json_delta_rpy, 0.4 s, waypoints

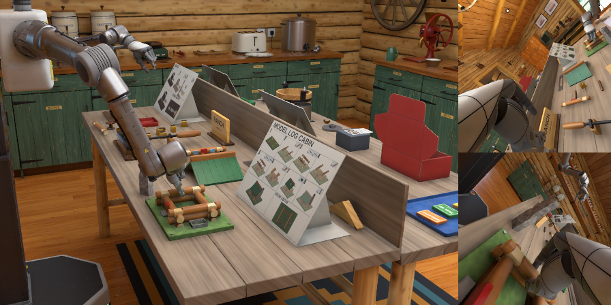R 468 -564 63, 37 15 -92, -1 99 16, 9, tips 16 34 134, 16 69 135, 7 49 67, -11 47 60. L 583 249 342, 38 -16 -91, -47 82 -34, 20, tips 14 -25 134, 16 -76 135, 7 -47 80, -11 -43 71. Base. Camera 15 -2083 729, 36 87 -32, 92 -38 0

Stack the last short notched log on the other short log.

{"right": {"position": {"x": -0.7, "y": 1.3, "z": -0.3}, "rotation": {"roll": -0.6, "pitch": 0.1, "yaw": 0.0}, "grip": 0.00, "thumb": {"thumb_x": 0.0, "thumb_y": 17.0, "thumb_z": -5.0}, "index": {"index_x": 2.6, "index_y": -16.7, "index_z": -5.2}, "middle": {"middle_x": -0.1, "middle_y": -0.4, "middle_z": 0.3}, "ring": {"ring_x": 0.0, "ring_y": -0.6, "ring_z": 0.1}}, "left": {"position": {"x": 0.1, "y": -0.3, "z": 0.0}, "rotation": {"roll": -0.1, "pitch": 0.0, "yaw": 0.0}, "thumb": {"thumb_x": 0.1, "thumb_y": -0.4, "thumb_z": 0.0}, "index": {"index_x": -0.3, "index_y": 0.4, "index_z": 0.0}, "middle": {"middle_x": 0.0, "middle_y": -0.2, "middle_z": 0.0}, "ring": {"ring_x": 0.0, "ring_y": 0.0, "ring_z": 0.1}}, "base": {"forward": 0.0, "left": 0.3, "turn_left": 0.0}}
